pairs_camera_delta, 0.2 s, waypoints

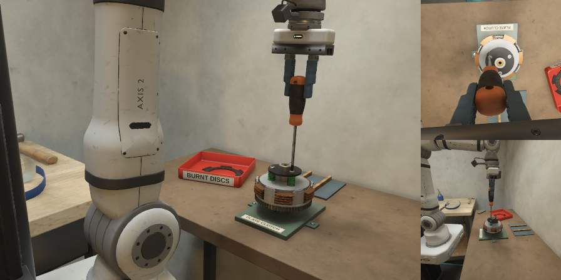R 180 -100 732, -3 97 25, -79 -18 59, 31. Camera 384, 2 -96 -26

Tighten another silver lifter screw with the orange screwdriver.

position x=-1 y=-5 z=-1 rotation rx=+0.5 ry=-17.4 rz=-4.9 grip=-31
